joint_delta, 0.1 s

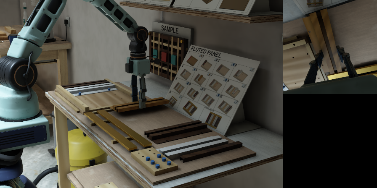R joints -18 31 -13 101 8 49 1, 526 63 921, 0 -1 -100, 0 -100 1, 53. Torso joints 339. Base. Camera -220 -1288 1418, 47 83 -29, 87 -49 0

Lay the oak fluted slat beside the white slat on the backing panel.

R483479499490491531517488
